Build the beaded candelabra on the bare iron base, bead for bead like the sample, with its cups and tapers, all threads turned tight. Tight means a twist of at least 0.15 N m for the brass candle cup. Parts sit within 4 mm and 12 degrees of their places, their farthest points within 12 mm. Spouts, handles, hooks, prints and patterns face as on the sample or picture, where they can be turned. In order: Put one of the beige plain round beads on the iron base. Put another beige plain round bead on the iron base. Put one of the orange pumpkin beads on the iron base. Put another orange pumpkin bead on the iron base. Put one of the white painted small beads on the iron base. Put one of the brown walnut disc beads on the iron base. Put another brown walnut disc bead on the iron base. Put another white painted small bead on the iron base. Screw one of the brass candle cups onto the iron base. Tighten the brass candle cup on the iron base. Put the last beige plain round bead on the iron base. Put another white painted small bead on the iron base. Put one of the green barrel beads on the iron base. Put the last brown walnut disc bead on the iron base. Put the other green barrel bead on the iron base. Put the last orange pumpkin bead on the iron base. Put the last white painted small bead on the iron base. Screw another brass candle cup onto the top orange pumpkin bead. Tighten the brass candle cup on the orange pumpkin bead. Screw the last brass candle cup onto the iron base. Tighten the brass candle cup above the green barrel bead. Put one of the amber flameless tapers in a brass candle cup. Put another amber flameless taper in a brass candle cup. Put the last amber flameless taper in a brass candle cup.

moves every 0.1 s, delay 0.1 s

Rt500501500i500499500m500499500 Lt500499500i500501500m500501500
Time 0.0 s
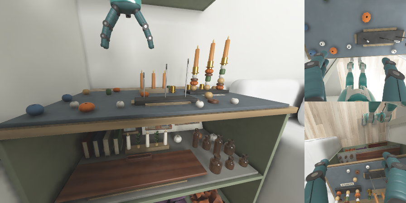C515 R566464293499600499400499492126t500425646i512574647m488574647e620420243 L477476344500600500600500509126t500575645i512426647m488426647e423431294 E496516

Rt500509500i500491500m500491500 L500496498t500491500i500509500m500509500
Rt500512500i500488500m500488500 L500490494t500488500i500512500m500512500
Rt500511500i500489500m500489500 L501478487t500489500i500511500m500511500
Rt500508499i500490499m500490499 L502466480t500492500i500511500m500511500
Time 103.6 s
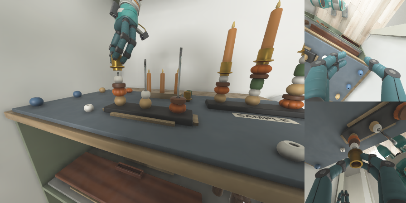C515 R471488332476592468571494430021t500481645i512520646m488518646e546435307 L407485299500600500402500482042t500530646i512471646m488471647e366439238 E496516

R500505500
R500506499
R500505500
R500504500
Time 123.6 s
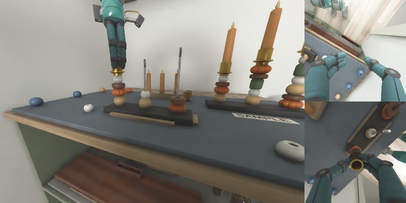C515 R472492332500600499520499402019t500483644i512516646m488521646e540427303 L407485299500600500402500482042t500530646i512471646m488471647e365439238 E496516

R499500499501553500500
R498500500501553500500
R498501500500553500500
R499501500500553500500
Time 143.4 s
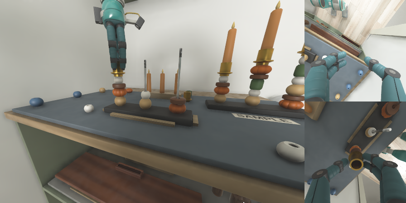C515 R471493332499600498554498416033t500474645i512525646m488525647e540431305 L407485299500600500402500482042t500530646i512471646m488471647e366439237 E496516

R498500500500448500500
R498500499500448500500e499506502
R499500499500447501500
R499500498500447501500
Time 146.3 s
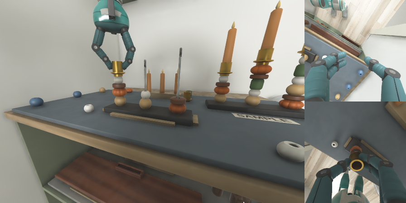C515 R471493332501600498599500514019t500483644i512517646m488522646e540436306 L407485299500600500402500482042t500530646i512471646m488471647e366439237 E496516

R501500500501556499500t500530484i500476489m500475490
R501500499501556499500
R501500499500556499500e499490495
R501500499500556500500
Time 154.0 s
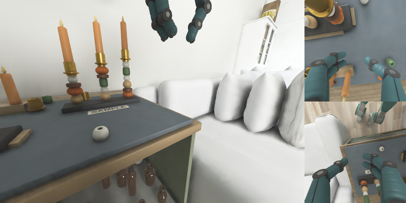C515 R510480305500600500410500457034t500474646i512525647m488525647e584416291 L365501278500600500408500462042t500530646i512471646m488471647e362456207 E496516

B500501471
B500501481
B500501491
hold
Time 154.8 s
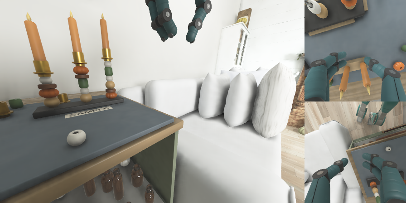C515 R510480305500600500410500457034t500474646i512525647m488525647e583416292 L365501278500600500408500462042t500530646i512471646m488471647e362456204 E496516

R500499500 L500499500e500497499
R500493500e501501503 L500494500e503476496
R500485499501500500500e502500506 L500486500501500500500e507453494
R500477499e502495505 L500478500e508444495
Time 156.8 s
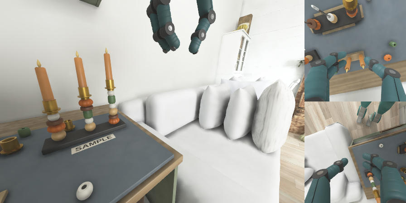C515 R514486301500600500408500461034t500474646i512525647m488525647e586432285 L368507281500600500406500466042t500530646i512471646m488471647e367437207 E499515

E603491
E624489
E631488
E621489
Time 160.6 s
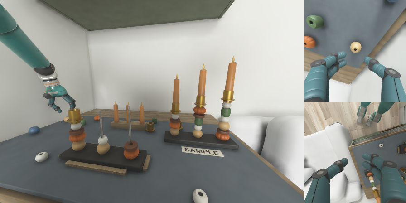C511 R562487267500600500409500541034t500474646i512525647m488525647e600434203 L368540392504596527402509481042t500530646i512471646m488471647e392449316 E546511

L501525498
L501528499
L500523499
L499515500500500501500
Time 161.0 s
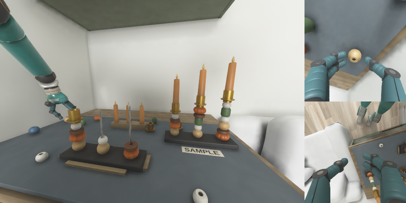C511 R562487267500600499409500541034t500474646i512525647m488525647e600434203 L369551392504596527402510480042t500530646i512471646m488471647e395454319 E546511

L500508500
hold
hold
Lt500496500i500504500m500504500
Lt500495500m500505500
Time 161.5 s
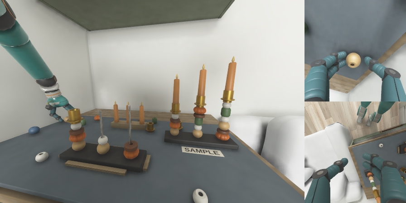C511 R562487267500600500409500541034t500474646i512525647m488525647e600434203 L369553392503596527402509480042t500530646i512471646m488471647e395455320 E546511

Lt500495500i500505500m500505500
Lt500495500i500504500m500505500
Lt500499500i500500501m500501500
Lt500495499i500503500m500504499
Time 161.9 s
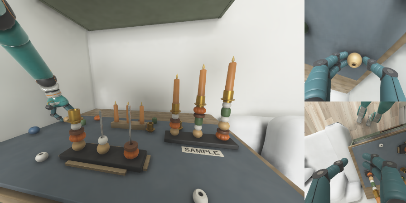C511 R562487267500600499409500541034t500474646i512525647m488525647e600434203 L369553392503596527402509480031t500524646i512476646m488476647e395455320 E546511

Lt500489497i500508498m500508498
Lt500490497i500507498
Lt500493498i500505498m500507498
hold
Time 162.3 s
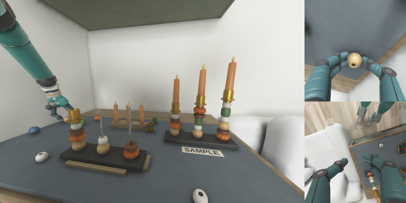C511 R562487267500600499409500541034t500474646i512525647m488525647e600434203 L369553392503596527402509480028t500522645i512478646m488477646e395455320 E546511

Lt500493498m500508498
Lm500507498
hold
L500499500
L500493500
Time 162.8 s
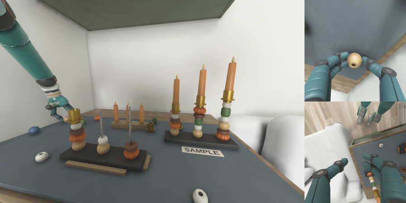C511 R562487267500600499409500541034t500474646i512525647m488525647e600434203 L369553392503596527402509480028t500522645i512478646m488477646e395455320 E546511

L501487500t500491497i500507499m500509498
L502482498500501500500
L507480495500504500500t500490497
L518482488500510499500
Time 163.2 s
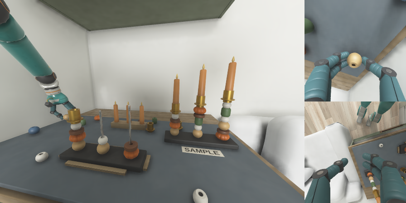C511 R562487267500600499409500541034t500474646i512525647m488525647e600434203 L369547391503596527402509481027t500522645i512478646m488478647e393450316 E546511

L529485480500516499500t500492497i500505498e485479475
L537485475500521500500t500493498m500508498
L541484472500523500500t500494498i500504499m500507498
L542485471500524500500t500493498
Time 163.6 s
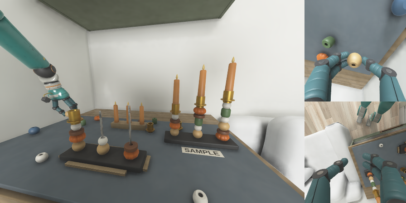C511 R562488267500600499409500541034t500474646i512525647m488525647e600434203 L383540383510596526401509507027t500522645i512478646m488478647e387441305 E546511

L543484471500524499500t500492498i500505499m500508498
L543484471499524499500
L543484471499524500500e495490481
L543484472499524500500
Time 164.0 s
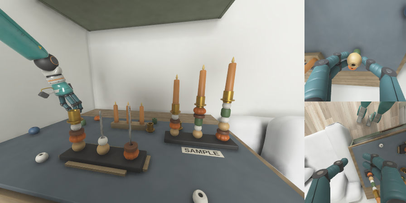C511 R562488267500600499409500541034t500474646i512525647m488525647e600434203 L402534370518596520409509541027t500522645i512478646m488478647e385434296 E546511

L543484472500524499500i500504499m500507498
L542484471500524499500t500493498
L542484471499524499500t500494498
L543484472499524499500i500503499m500506498e497499493
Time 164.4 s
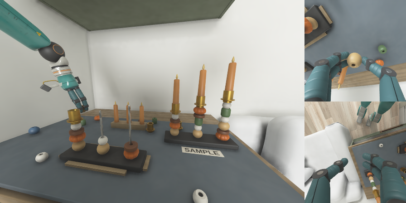C511 R562487267500600500409500541034t500474646i512525647m488525647e600434203 L420526358524596513429508570028t500522645i512478646m488478647e385431290 E546511

L543484472500524500500e497501496
L543484472500524500500e499501499
L543484472499523499500t500492498i500504499m500507498e501502504
L543485472499524499500t500491497i500505499m500508498e501504508
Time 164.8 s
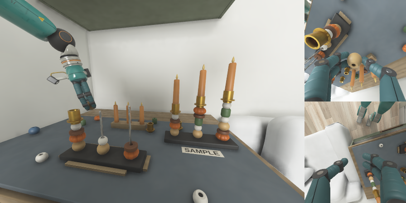C511 R562488267500600499409500541034t500474646i512525647m488525647e600434203 L439519346527596503458508591028t500523645i512478646m488478646e384431290 E546511

L543484472500524499500i500506499e502506512
L543484472500524500500e504508517
L543484472499524500500e507510523
L543485472499524500500t500492498i500505499e510512529
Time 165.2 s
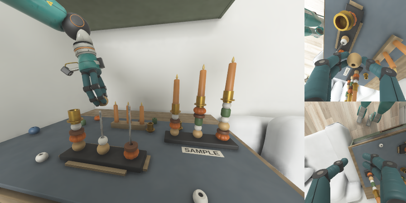C511 R562487267500600499409500541034t500474646i512525647m488525647e600434203 L458512334526596494493508599027t500522645i512478647m488478647e386434297 E546511

L543484472500523499500t500493498e513515533
L540485473500522499500m500507498
L536487476499520500500t500494498i500504499
L527491483499515500500
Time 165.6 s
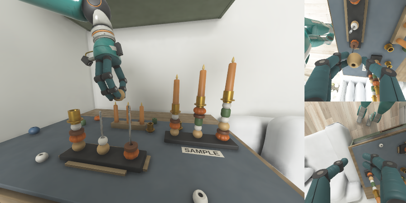C511 R562488267500600499409500541034t500474646i512525647m488525647e600434203 L476506322522596485527509596028t500522645i512478647m488478647e393441312 E546511

L517494490500509499500
L508497495500504499500
hold
hold
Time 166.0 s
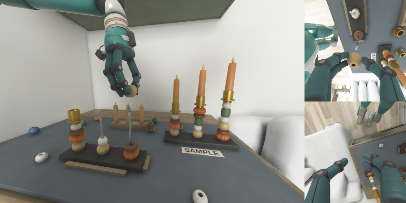C511 R562488267500600499409500541034t500474646i512525647m488525647e600434203 L483504318521596482538509592028t500523645i512478647m488478646e397444317 E546511

hold
L497505502
L495510503
L496513502
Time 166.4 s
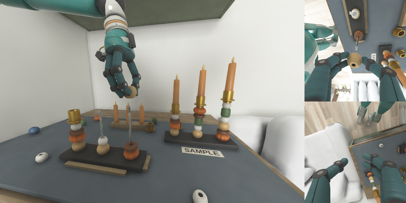C511 R562488267500600500409500541034t500474646i512525647m488525647e600434203 L482506319521596482538509592028t500523645i512478647m488478646e396443316 E546511

L498515501
L499516501
L500517500
L500524500
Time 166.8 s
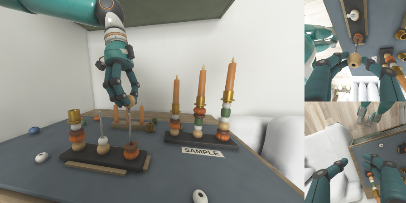C511 R562488267500600499409500541034t500474646i512525647m488525647e600434203 L481513319521596482538509592028t500523645i512478647m488478646e396444317 E546511

L500533500
L500538500
L500539499499500500500
L500537499
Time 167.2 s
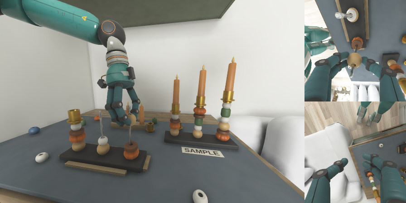C511 R562488267500600500409500541034t500474646i512525647m488525647e600434203 L481528319521596481538510592028t500523645i512478647m488478646e399448321 E546511

L500532500
L500522500
L500513500t500495499i500503499m500505499
Lt500498500i500501500m500502500
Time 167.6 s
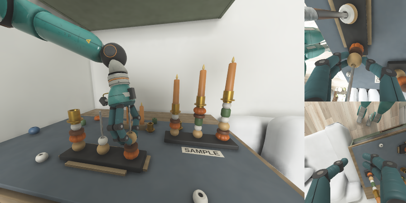C511 R562488267500600500409500541034t500474646i512525647m488525647e600434203 L481539319521596481538510592028t500523645i512478647m488478646e401452324 E546511

Lt500501500i500499500m500499500
L500500500t500502500i500498500m500498500
Lt500503500i500496500m500497500
Lt500504500i500495500m500496500
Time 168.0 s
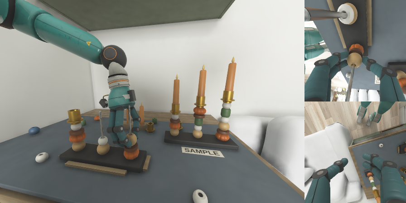C511 R562488267500600500409500541034t500474646i512525647m488525647e600434203 L481539319521596481538510592032t500525646i512476647m488476647e401453324 E546511

Lt500504500
hold
hold
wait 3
L500493501
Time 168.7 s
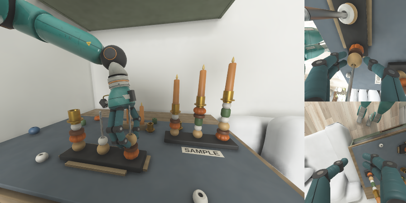C511 R562488267500600499409500541034t500474646i512525647m488525647e600434203 L481539319521596481538510592040t500529646i512472647m488472647e401453324 E546511

L500483501
L500468500
L499457500
L498453501
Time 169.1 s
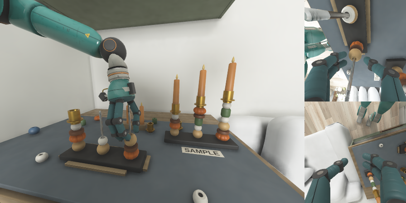C511 R562488267500600499409500541034t500474646i512525647m488525647e600434203 L481529319521596482538509592040t500529646i512472647m488472647e398447320 E546511

L493455503500500501500t500497500i500504500m500503500
L480464509t500492498i500506499m500506499e483485477
L467474515500500501500t500497500i500503500m500503500e478483468
L456484519501500501500t500491497i500507498m500507498e478481462
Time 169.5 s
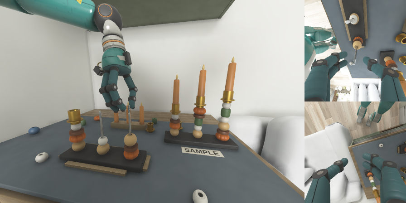C511 R562488267500600499409500541034t500474646i512525647m488525647e599434203 L475512322520596482538509592032t500524645i512475647m488476646e391440309 E546511

L450492522t500502501i500499500m500499500e481483462
L449496523501500501500i500499500e484487465
L449501523502500502500m500497501e488491471
L448504523502500502500e491493477
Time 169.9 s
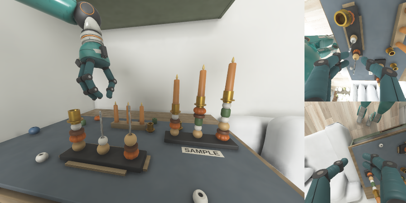C511 R562488267500600499409500541034t500474646i512525647m488525647e600434203 L454508331519597483537509592031t500524645i512476646m488476646e385434294 E546511

L449507523502500502500e493496482
L453513520
L457519515501500502500
L462526501502500502500
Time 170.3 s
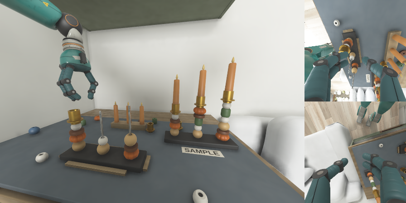C511 R562488267500600499409500541034t500474646i512525647m488525647e600434203 L432512339517597485537508593033t500525646i512476646m488476647e383433288 E546511

L467533486502500502500
L472537474502500502500
L476537468502500502500
L482533467502500502500e506486489
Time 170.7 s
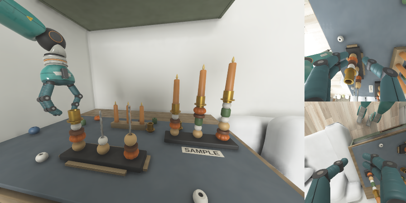C511 R562487267500600500409500541034t500474646i512525647m488525647e600434203 L418527332514598488537506593033t500525646i512476646m488476647e381430281 E546511

L485529469e517477500
L489523475501499501500e516481505
L492516483
L496509490
